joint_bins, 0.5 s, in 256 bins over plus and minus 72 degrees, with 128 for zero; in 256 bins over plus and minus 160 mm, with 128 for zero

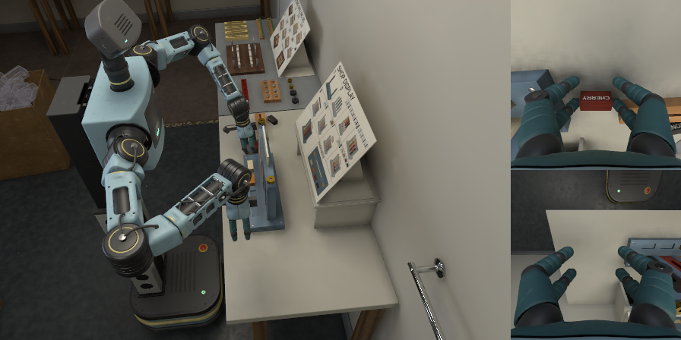R joints 53 87 -54 131 88 -90 -46, 352 -319 241, 0 0 -100, 0 100 0, 60, tips 19 -38 131, 19 38 131, -19 38 131, -19 -38 131. L joints 80 55 -123 107 58 -48 -27, 422 247 20, 18 -2 -98, 10 100 0, 45, tips 18 31 131, 19 -30 131, -19 -32 131, -19 32 131. Torso joints 783. Base. Camera 369 -977 1180, 4 68 -73, 99 -10 -4

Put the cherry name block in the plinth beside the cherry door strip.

128 128 128 128 128 128 128 137 128 128 128 128 128 128 128 128 128 128 128 128 139 137 129 142 132 118 126 104 128 128 128 128 128 128 128 129 128 128 127 127 128 128 128 128
